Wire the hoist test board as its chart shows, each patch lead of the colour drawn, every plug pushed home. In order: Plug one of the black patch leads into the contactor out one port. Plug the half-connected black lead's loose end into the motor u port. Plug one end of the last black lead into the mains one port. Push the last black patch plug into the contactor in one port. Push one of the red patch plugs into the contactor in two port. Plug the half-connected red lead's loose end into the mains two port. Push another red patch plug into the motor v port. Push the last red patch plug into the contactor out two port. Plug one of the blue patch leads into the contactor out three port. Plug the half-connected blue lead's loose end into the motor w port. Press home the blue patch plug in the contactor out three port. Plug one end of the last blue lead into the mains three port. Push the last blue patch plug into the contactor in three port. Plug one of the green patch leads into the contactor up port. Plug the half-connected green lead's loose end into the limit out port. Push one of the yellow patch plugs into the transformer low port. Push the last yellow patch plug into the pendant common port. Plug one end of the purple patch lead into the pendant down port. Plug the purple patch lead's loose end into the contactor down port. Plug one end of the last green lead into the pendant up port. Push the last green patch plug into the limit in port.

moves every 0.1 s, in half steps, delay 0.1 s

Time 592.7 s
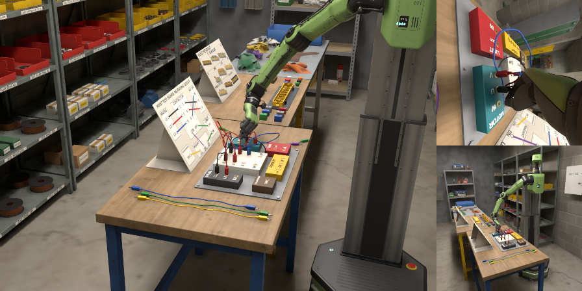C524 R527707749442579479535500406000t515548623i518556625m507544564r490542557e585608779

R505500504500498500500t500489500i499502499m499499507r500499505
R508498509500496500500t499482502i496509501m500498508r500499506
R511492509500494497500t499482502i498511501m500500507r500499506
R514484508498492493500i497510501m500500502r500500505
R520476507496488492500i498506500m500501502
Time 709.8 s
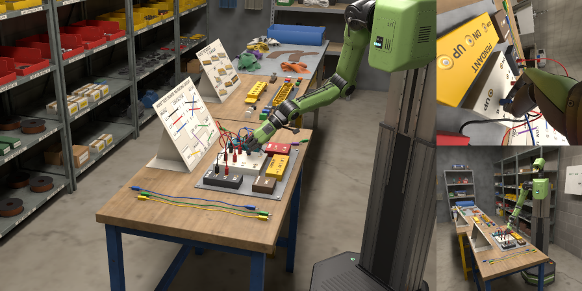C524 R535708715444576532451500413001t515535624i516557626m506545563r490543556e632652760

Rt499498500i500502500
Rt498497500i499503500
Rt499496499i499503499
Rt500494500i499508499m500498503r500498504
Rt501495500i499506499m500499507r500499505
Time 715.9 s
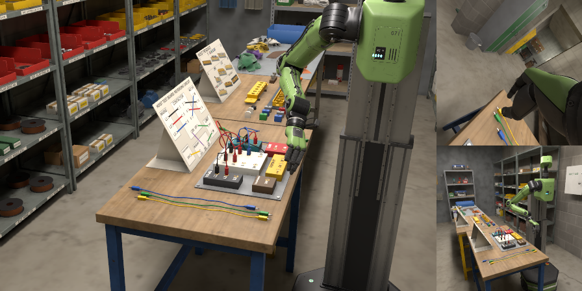C524 R566686623474594478513481403013t515527624i515567625m506544574r490540566e567626725

B500501574
B500501571
B500501563
B500501553
B499501541
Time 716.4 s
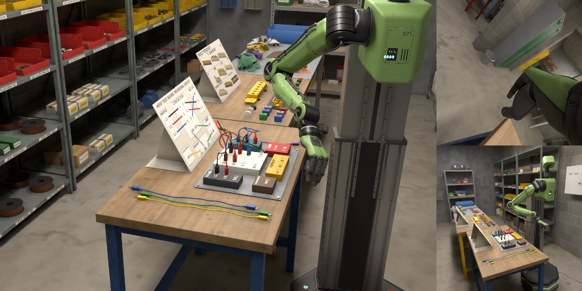C524 R581686604480594472537481409013t515527624i515567625m506544574r490540566e556626705

B499501528
B500501513
hold
hold
hold
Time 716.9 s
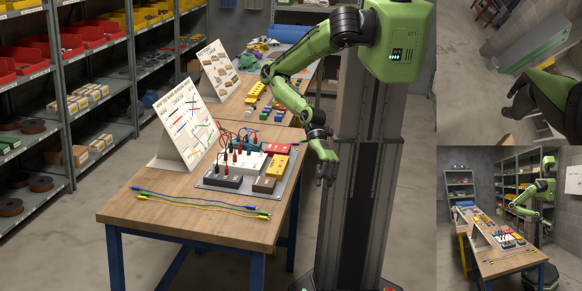C524 R585686600482594471543481412013t515527624i515567625m506544574r490540566e554626700

hold
R500500500
hold
hold
R500502500 B500500500
R500514500e500514500
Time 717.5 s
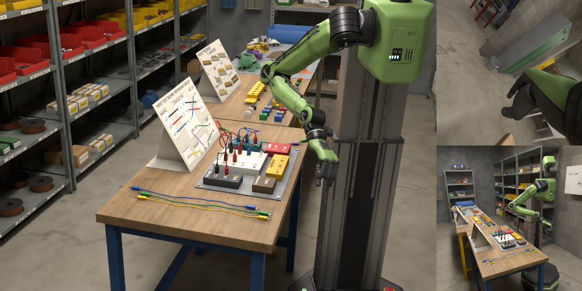C524 R585686600482594471543481412013t515527624i515567625m506544574r490540566e555626700

R500530500e500530500
R500544500e504544502
R502554499e512550504
R502552499e509550504
R502546499e503546501
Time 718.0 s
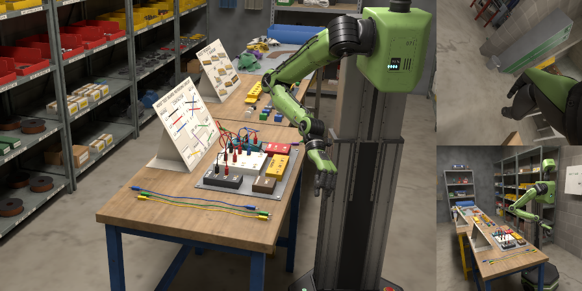C524 R585698600482594470543480412013t515527624i515567625m506544574r490540566e556637701

R502546499e500544500
R500546500e500544500
R500544500e500544500
R500538500e493540497
R502524499e488530496
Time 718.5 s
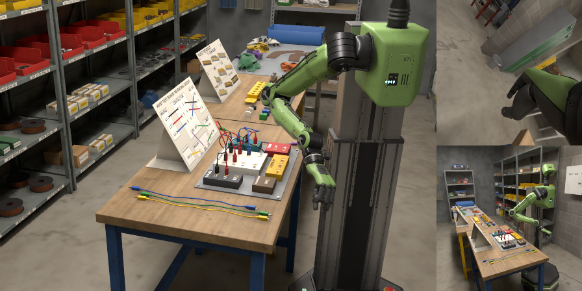C524 R585709600482594471543481412013t515527624i515567625m506544574r490540566e556649701

hold
hold
hold
hold
hold
R494504499499500494500
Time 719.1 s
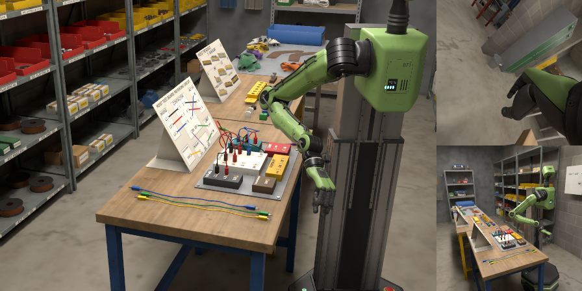C524 R585710600482594471543481412013t515527624i515567625m506544574r490540566e555650700

R491508496499500487500
R485512495497500480500
R482512497499500475500
R479512497501500471500
R475510497503500470500
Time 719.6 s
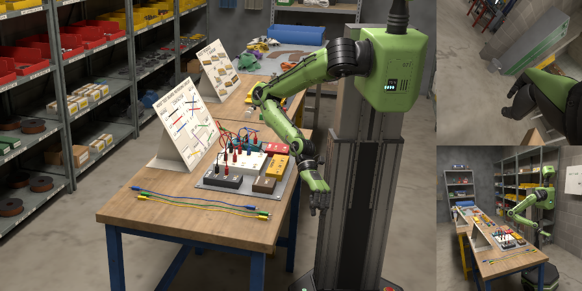C524 R582713600497595470539473412013t515527624i515567625m506544574r490540566e542643695

R473508498504498469500
R471506499507496470500
R470502497510496470500
R467498497511496472500
R465496496510498475500
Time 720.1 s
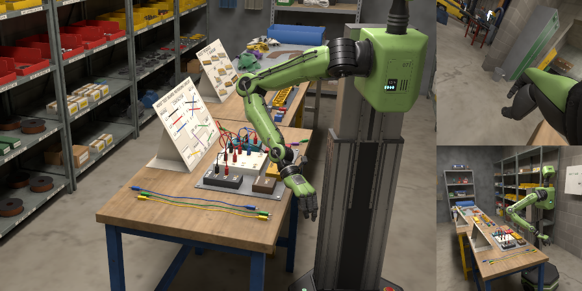C524 R576714599524594476533469411013t515527624i515567625m506544574r490540566e529631682

R461494494511498476500
R459494490511498479500
R454494486510498482500
R449496490509502485500
R442498494511504484500
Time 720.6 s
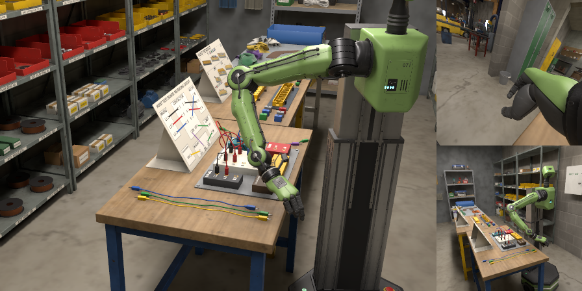C524 R565712597543589485529471409013t515527624i515567625m506544574r490540566e523624672

R436498503513506483500
R431498510512508481500
R427496520513510480500
R425494528515510479500
R425492535515510479500
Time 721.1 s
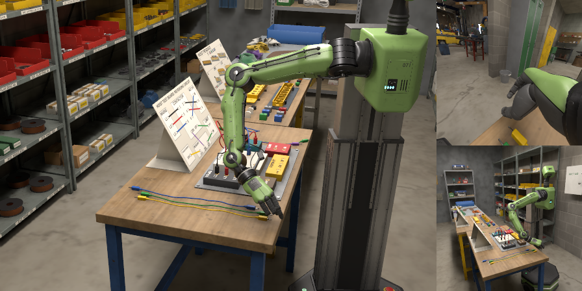C524 R548711600557582492518478404013t515527624i515567625m506544574r490540566e521621669

R426488539514512477500
R427484546516512476500
R430482551517512478500
R435480555515512479500
R441480556515514479500
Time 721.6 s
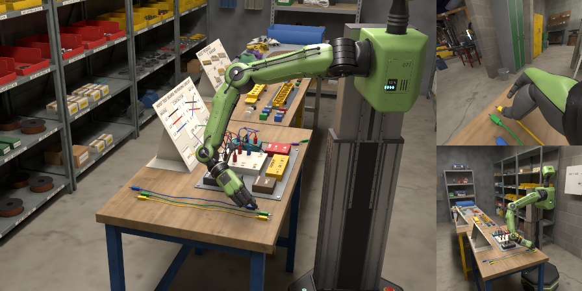C524 R529707612572570496504489401013t515527624i515567625m506544574r490540566e522622670

R450482555514514482500
R457488553511514484500
R469498545509516487500
R480508536509516492500
R493518526507514496500
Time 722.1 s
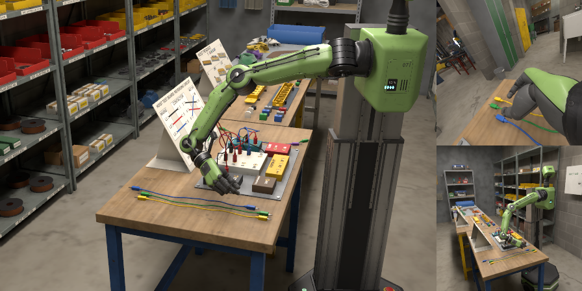C524 R518704625580559491489500401013t515527624i515567625m506544574r490540566e524625674

R501524516503512501500
R506524506502508503500
R506520501502506503500
R504512500
hold
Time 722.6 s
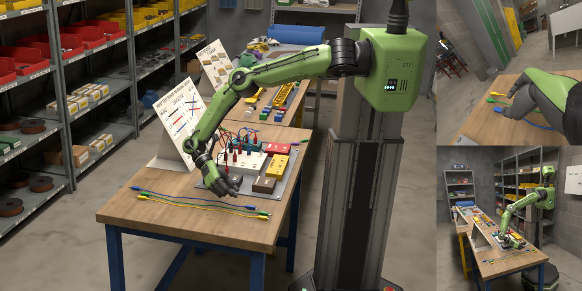C524 R518709628579560486480503402013t515527624i515567625m506544574r490540566e525628677

hold
hold
R504502500499500498500
R507504500499502498500
R511506498499502498500
R511506498498502497500
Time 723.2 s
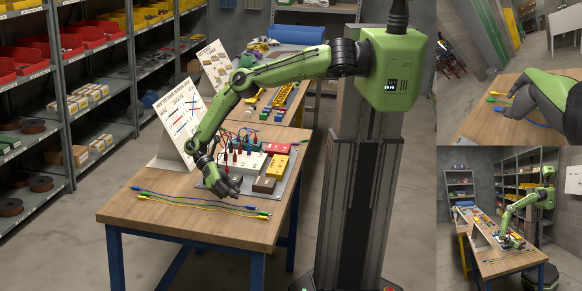C524 R519710627579559485480503402013t515527624i515567625m506544574r490540566e526628677

R513508499498504497500
R513510499498504497500
R515510498498504497500
R515510498
R515510498498504497500
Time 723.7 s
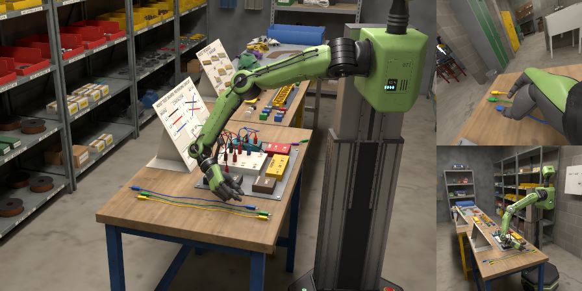C524 R523712627580557481476502403013t515527624i515567625m506544574r490540566e528631679

R517510497
R517512497497504499500
R515512498499504498500
R514510496499504498500
R511508495
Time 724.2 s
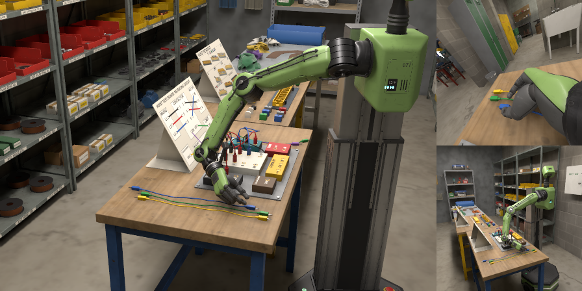C524 R527715626581555478473501404013t515527624i515567625m506544574r490540566e530633681

R508508495
R507506496501502502500
R506506494
R507506496499500503500
R505508497500500504500
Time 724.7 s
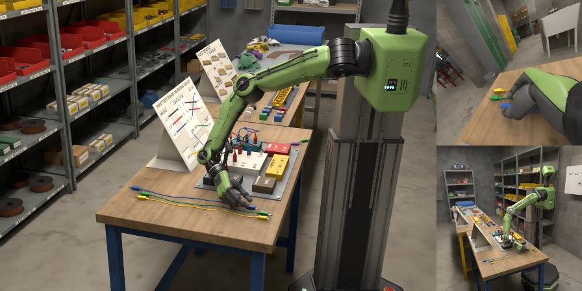C524 R529717624580556476472500404013t515527624i515567625m506544574r490540566e530634682

R502508499500500504500
R502506499500500504500
R502506499502500503500
R502506499502500503500
R501506502
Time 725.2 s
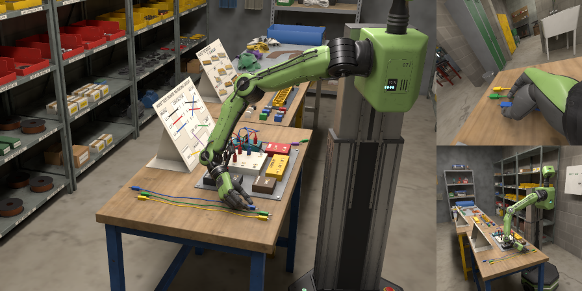C524 R529719624578559477471500404013t515527624i515567625m506544574r490540566e530634682

R501504502499500503500
R501504502
R501504502502500503500
hold
R500504500
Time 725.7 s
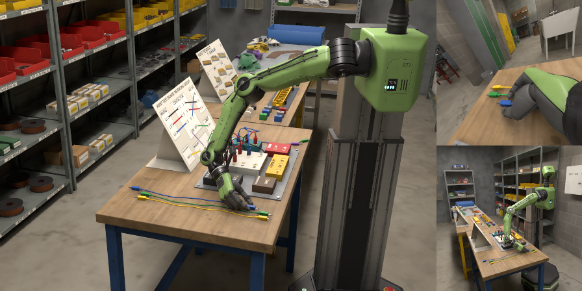C524 R530720624576561477472500404013t515527624i515567625m506544574r490540566e530633683

hold
R501502502500500500500t499505500i500495500
Rt499505500
Rt499505500i500494500
Rt499505500i501494500
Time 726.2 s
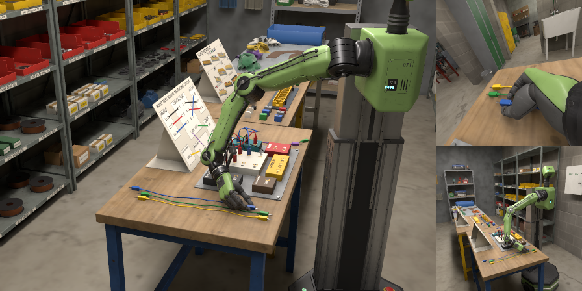C524 R530720624575562478472499404008t516530625i515563626m506544574r490540566e530634683

Rt499505500i501494500
Rt499505500i501494500
Rt499502499i500497499
Rt499511496i501488496m500500499r500500499
Rt500520493i503480492m500500497r500500497
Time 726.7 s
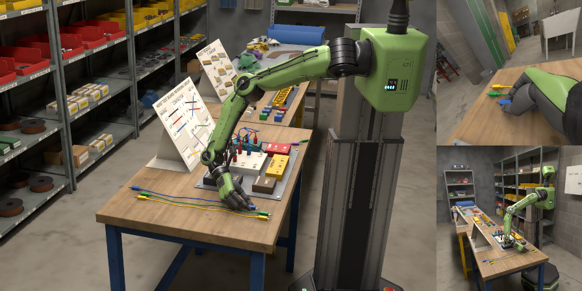C524 R530720624575562478472499404003t516533625i516558626m506544574r490540566e530633683

Rt502526490i505475489
Rt501525491m500500497r500500497
R499500503m500500497r500500497
R498498501500502496500m500500497
R498496501m500500497r500500497
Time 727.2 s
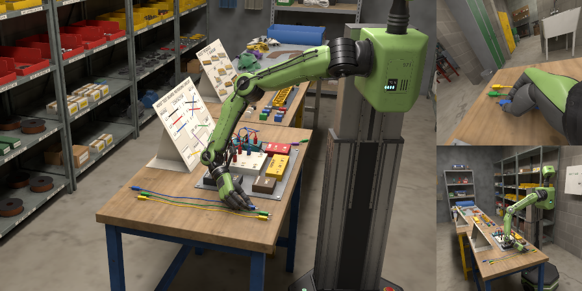C524 R529720625576562478472499404000t516535625i516557626m506544570r490541562e530634683

R498492501499500494500
R498490501499500494500t502521492i504479491m500500497r500501497
R500488500499500494500t501514495i503486495m500500497r500501497
R502488499499500491500t500512496i502488496m500500497
R502488499497498492500m500500497r500501498
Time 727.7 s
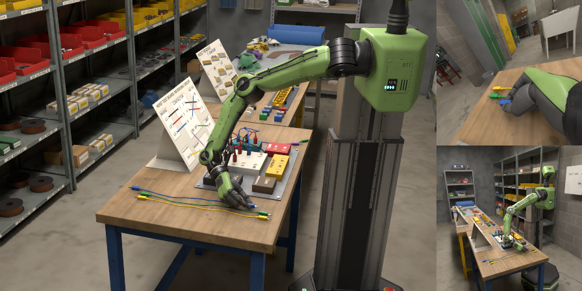C524 R529718625579557477472500404001t516535625i516557626m506544566r490542558e530634682

R503488501497498492500
R504486500497498492500m500501498r500501499
R506486499499498491500
R508486497499496491500
R508484497497496492500
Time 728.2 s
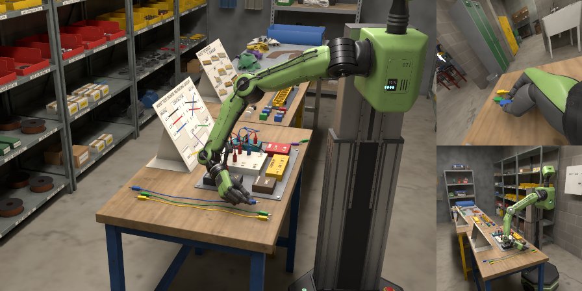C524 R530714624583551477473501404002t515535624i516558626m506545563r490543556e530634682

R505484497496496490500
R503484498497496492500
R505484497499496491500
R505484497499496491500
R505482497497496492500
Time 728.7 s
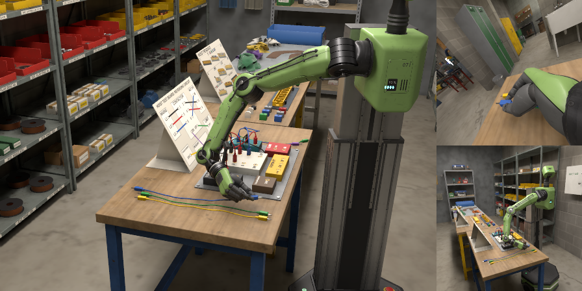C524 R532710624587544479476501403002t515535624i516558626m506545563r490543556e529633681

R503482498497494492500
R503482498499496491500
R503486498500496493500
R503488498500496496500
R503492501
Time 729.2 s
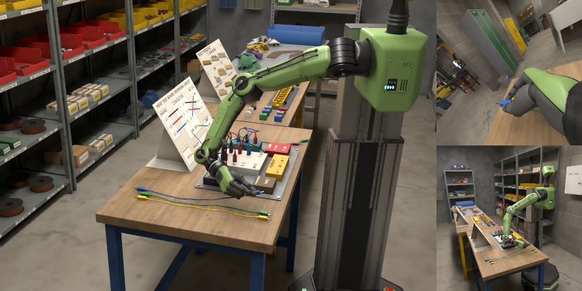C524 R533705623591538482480501402002t515535624i516558626m506545563r490543556e528632679

R503496501499498498500
hold
R500498500499500498500
hold
hold
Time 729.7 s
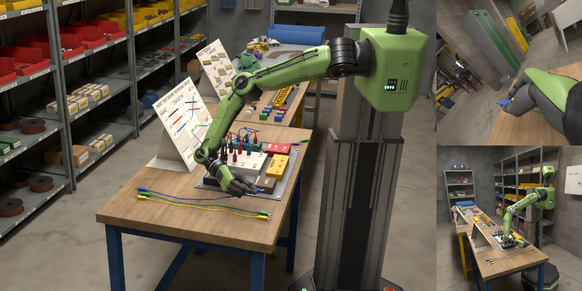C524 R533704623591537483481501402002t515535624i516558626m506545563r490543556e528632679

hold
R495494489499496503500
R490486476499494506500
R485478465500490507500
R483476461499488510500
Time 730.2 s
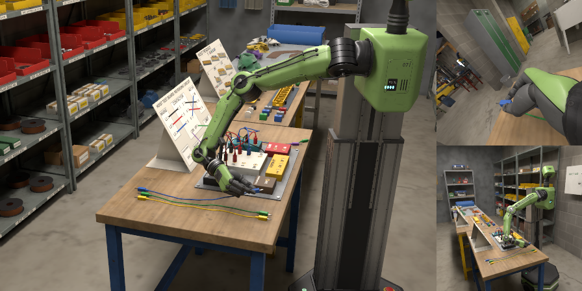C524 R531702619591540486485500401002t515535624i516557626m506545563r490543556e526630676

R481472458499488513500
R480472456500486514500
R479472459499486517500
R481474462498486515500
R482474467496486517500
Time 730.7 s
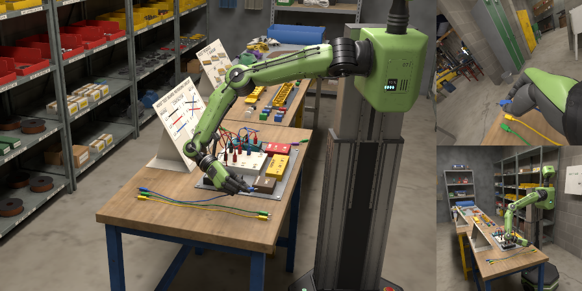C524 R526695609586551496497498400002t515535624i516557626m506545563r490543556e521621666

R483476468496486517500
R483478473497486518500
R484480475496484519500
R485482476496484519500
R485482479494484518500
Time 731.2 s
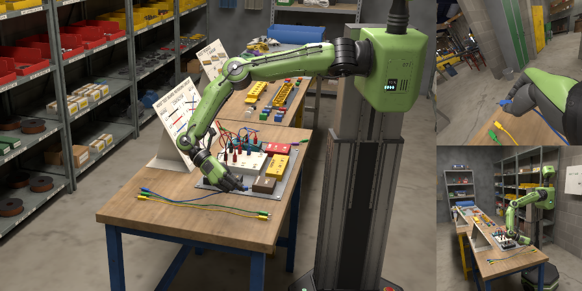C524 R521690602576565505512495401002t515535624i516557626m506545563r490543556e518613658

R484484482494484518500
R483486485494482518500
R484488486496482519500
R484488486493482519500
R485490488493482519500
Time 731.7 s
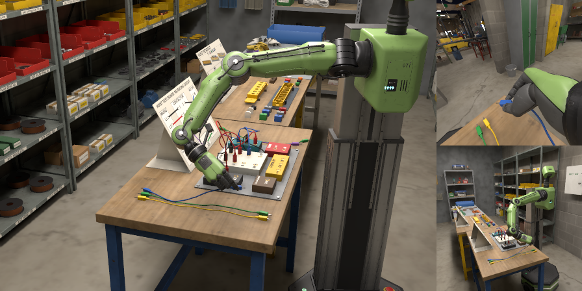C524 R516687598562577513528493404002t515535624i516557626m506545563r490543556e517607650

R486492490494480518500
R485492491494480518500
R483494492493480519500
R483494492492480517500
R484494493492478517500
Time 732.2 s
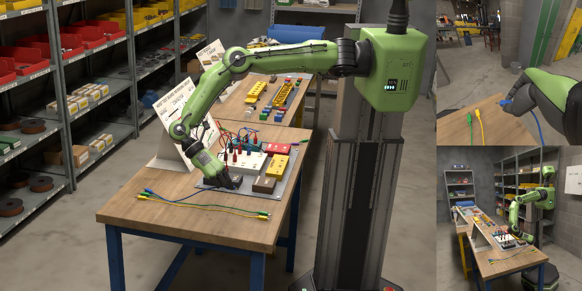C524 R511686596546587517546493411002t515535624i516557626m506545563r490543556e517602643

R482496494494478518500
R482498494494478518500
R483498496493478516500
R485498498492478514500
R487500499494480513500
